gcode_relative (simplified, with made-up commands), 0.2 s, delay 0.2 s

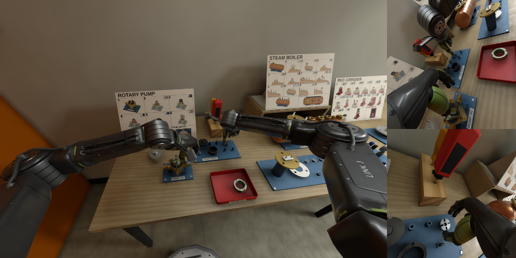R 587 -263 61, 0 1 -100, 78 -62 0, 43, tips 15 18 124, 24 76 125, 6 76 125, -10 40 66, -21 39 60. L 434 -40 130, 0 0 -100, -68 73 0, 43, tips 15 -18 124, 24 -76 125, 6 -76 125, -10 -40 66, -21 -39 59. Base. Head -8 40. Camera 107 -13 560, 75 -10 -65, -14 -99 0

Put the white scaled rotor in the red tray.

T1 G91 G1 X0.0 Y0.0 Z0.0 A0.0 B0.0 C0.0 S43.5
T2 G91 G1 X5.7 Y13.7 Z-9.3 A-0.1 B-0.1 C-0.4 S42.6
